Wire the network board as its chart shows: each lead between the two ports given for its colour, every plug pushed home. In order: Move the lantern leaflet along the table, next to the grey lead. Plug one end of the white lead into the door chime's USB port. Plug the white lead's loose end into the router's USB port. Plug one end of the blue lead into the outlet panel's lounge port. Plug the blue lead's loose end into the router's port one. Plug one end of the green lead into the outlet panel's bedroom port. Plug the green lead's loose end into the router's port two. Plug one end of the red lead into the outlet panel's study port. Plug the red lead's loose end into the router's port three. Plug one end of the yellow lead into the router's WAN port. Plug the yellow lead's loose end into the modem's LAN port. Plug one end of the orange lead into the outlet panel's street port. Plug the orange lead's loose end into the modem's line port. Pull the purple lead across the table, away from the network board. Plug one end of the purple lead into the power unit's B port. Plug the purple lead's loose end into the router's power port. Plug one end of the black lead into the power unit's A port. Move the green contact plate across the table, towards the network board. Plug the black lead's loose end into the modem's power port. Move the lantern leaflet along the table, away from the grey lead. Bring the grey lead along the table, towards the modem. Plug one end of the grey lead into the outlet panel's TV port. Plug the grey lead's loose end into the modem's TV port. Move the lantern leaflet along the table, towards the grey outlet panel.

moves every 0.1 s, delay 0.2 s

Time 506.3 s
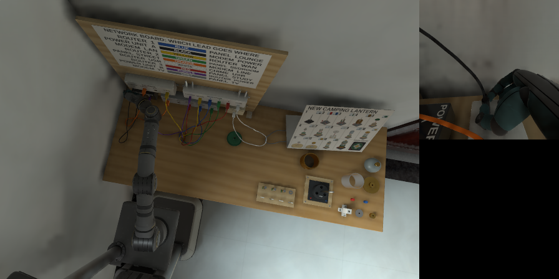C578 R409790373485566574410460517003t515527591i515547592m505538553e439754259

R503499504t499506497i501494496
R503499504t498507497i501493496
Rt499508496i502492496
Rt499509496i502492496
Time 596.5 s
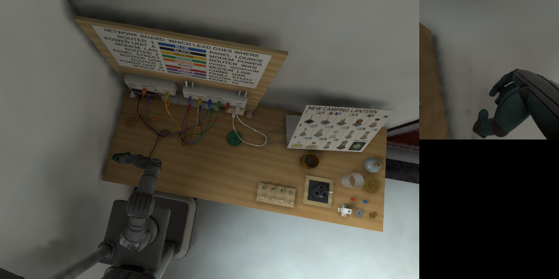C578 R390816298445562556418447478017t514519590i514560591m505537562e441732240

R498500493510479493500
R500501493509480493500
R501501495507485495500
hold
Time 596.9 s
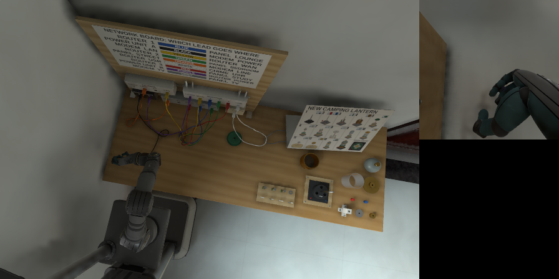C578 R388815295436560549424459450017t514519590i514560591m505537562e440733242

hold
R500500500
hold
hold
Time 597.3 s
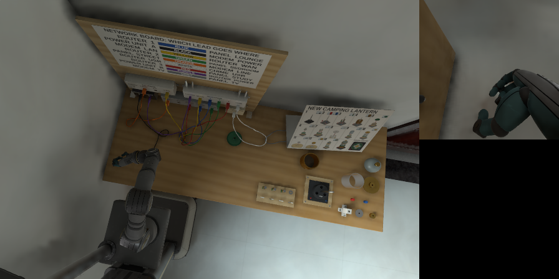C578 R388816294433560544429466438017t514519590i514560591m505537562e439733243

hold
R502500498503493498500
R504501495506486495500
R506503494508481493500
R508504494509479492500
R509504495509479492500
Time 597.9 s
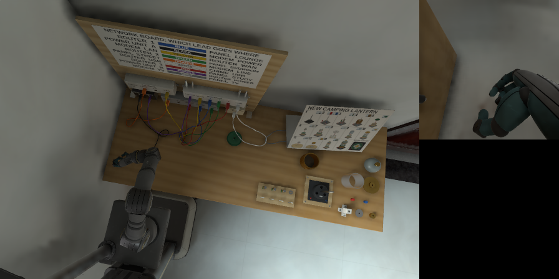C578 R388816293432560541433469433017t514519590i514560591m505537562e439734243

R511505495509478491500
R513506496508479491500
R515507497508479490500
R517509499507479490500
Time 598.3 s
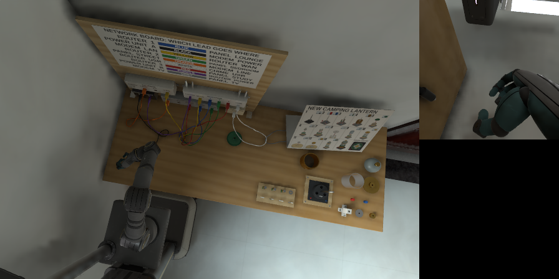C578 R391817291429563531449483416017t514519590i514560591m505537562e437735245

R517514500507479490500
R514525501505483492500
R509535500504489494500
R504530500502494497500
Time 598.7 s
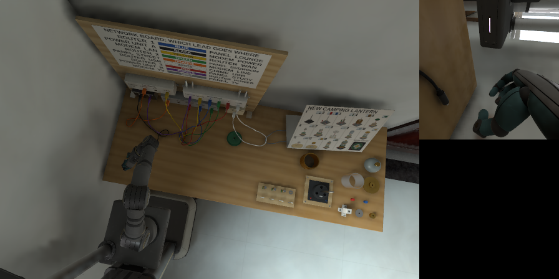C578 R396821290430569519470495405017t514519590i514560591m505537562e436737247

hold
hold
hold
hold
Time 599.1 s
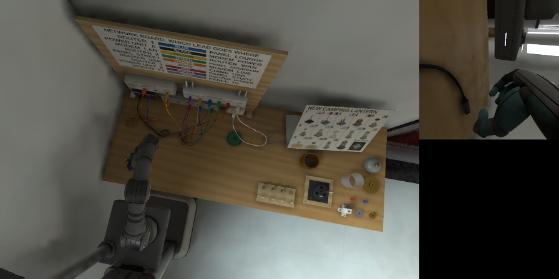C578 R398830290432572514480500402017t514519590i514560591m505537562e435742252

R498509501
R495518503500499500500
R494523503
R495520502
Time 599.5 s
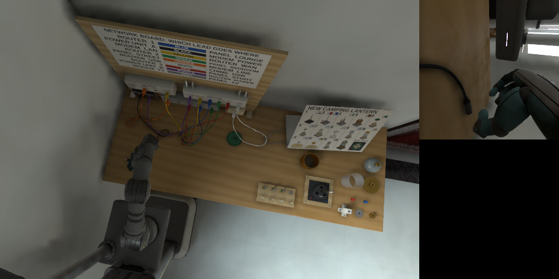C578 R398832290432572514480500402017t514519590i514560591m505537562e435742252

R497515501500499500500
R498511500
R499507501
hold
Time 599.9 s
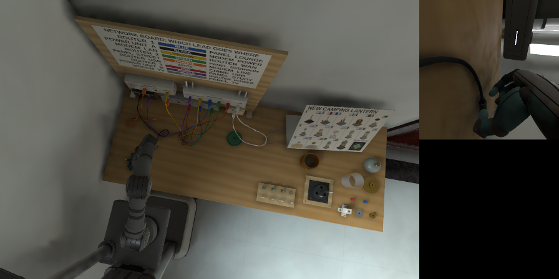C578 R396838291432572513481500402017t514519590i514560591m505537562e435746256

hold
hold
Rt501505500i500495500
hold
hold
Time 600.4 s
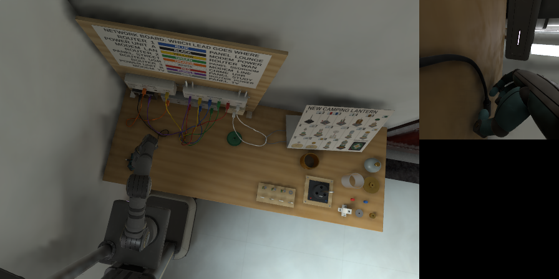C578 R396839291432572513481500402017t513519590i514560591m505537562e434748257

Ri501495500
hold
Rt501501500i501495500
R501501500t501502500i501495500
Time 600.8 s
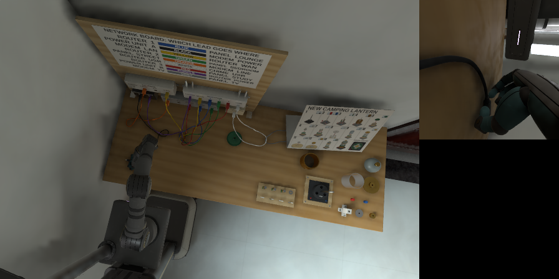C578 R396839291432572513481500402010t514524590i515555591m505537562e434748257

hold
Rt500503500i500495500
Rt500503500i500495500
hold
